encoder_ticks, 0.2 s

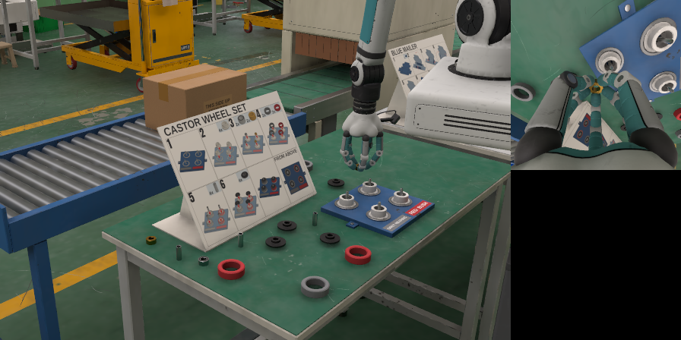R joints 41 52 118 1 10 -124, 371 -271 88, 0 0 -100, 14 99 0, 19, tips 0 -17 147, 17 -5 146, 11 15 147, -10 14 147, -16 -5 147. Torso joints 876. Base. Camera -46 1240 722, 40 -83 -39, -90 -44 1
2517,2636,3392,2058,2160,636,19,0,-17,147,17,-5,146,11,15,147,-10,14,147,-16,-5,147,876,0,0,2048

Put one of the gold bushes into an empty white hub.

2539,2637,3429,2050,2126,622,4,0,-10,144,9,-3,142,3,6,142,-5,7,143,-6,-2,142,876,0,0,2048
